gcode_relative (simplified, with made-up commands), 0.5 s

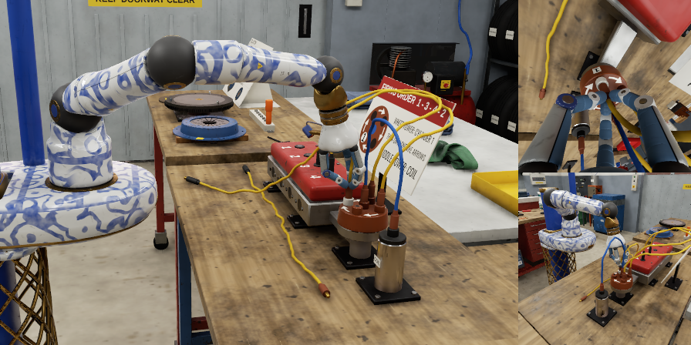R 633 -176 996, 26 2 -96, 96 -2 26, 5, tips 0 -5 142, 9 11 146, -9 8 145. Base. Camera 150 -1378 1437, 22 92 -31, 97 -22 2

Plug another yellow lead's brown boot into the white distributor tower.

G91 G1 X-1.5 Y-1.2 Z8.5 A0.0 B0.0 C0.0 S6.9
M100 (thumb) 0.0 -21.9 7.8
M100 (index) 24.0 14.9 13.9
M100 (middle) -24.0 13.9 13.1
M100 (base) 0.1 0.1 0.0
